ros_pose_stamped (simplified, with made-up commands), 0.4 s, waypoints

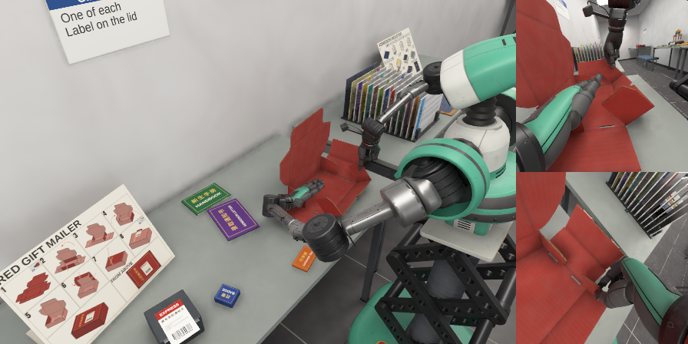R 409 -124 88, -1 24 -97, 34 -91 -22, 0, tips 15 38 125, 17 53 126, 6 43 74, -10 40 66, -22 40 59. L 434 133 33, -41 -50 -76, -32 86 -40, 28, tips 56 -104 74, 26 -141 100, 5 -153 102, -18 -145 97, -40 -124 84. Base. Camera -134 970 930, 58 -56 -59, -72 -69 -6
right_pose: {position: {x: 0.4093, y: -0.1236, z: 0.0884}, orientation: {x: -0.978, y: -0.174, z: -0.018, w: 0.118}}
right_gripper: {position: 0.0000}
right_thumb: {thumb_x: 0.0151, thumb_y: 0.0379, thumb_z: 0.1246}
right_index: {index_x: 0.0165, index_y: 0.0532, index_z: 0.1255}
right_middle: {middle_x: 0.0058, middle_y: 0.0434, middle_z: 0.0739}
right_ring: {ring_x: -0.0099, ring_y: 0.0403, ring_z: 0.0656}
right_little: {little_x: -0.0217, little_y: 0.0395, little_z: 0.0590}
left_pose: {position: {x: 0.4343, y: 0.1334, z: 0.0332}, orientation: {x: 0.106, y: -0.932, z: 0.242, w: 0.246}}
left_gripper: {position: 0.0281}
left_thumb: {thumb_x: 0.0560, thumb_y: -0.1039, thumb_z: 0.0742}
left_index: {index_x: 0.0263, index_y: -0.1409, index_z: 0.1003}
left_middle: {middle_x: 0.0046, middle_y: -0.1532, middle_z: 0.1023}
left_ring: {ring_x: -0.0175, ring_y: -0.1448, ring_z: 0.0972}
left_little: {little_x: -0.0399, little_y: -0.1236, little_z: 0.0837}
base: {forward: 0.0000, left: 0.0000, turn_left: 0.000}

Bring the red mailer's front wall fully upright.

right_pose: {position: {x: 0.4173, y: -0.1227, z: 0.0855}, orientation: {x: -0.978, y: -0.174, z: -0.017, w: 0.118}}
right_thumb: {thumb_x: 0.0188, thumb_y: 0.0693, thumb_z: 0.1092}
right_index: {index_x: 0.0226, index_y: 0.0220, index_z: 0.1085}
right_middle: {middle_x: 0.0063, middle_y: 0.0434, middle_z: 0.0686}
right_ring: {ring_x: -0.0098, ring_y: 0.0403, ring_z: 0.0605}
right_little: {little_x: -0.0205, little_y: 0.0395, little_z: 0.0556}
left_pose: {position: {x: 0.4314, y: 0.1349, z: 0.0209}, orientation: {x: 0.118, y: -0.921, z: 0.236, w: 0.287}}
left_gripper: {position: 0.0279}
left_thumb: {thumb_x: 0.0560, thumb_y: -0.1040, thumb_z: 0.0741}
left_index: {index_x: 0.0272, index_y: -0.1438, index_z: 0.0966}
left_middle: {middle_x: 0.0047, middle_y: -0.1533, middle_z: 0.1022}
left_ring: {ring_x: -0.0175, ring_y: -0.1449, ring_z: 0.0970}
left_little: {little_x: -0.0429, little_y: -0.1186, little_z: 0.0899}
base: {forward: -0.0001, left: 0.0000, turn_left: 0.000}
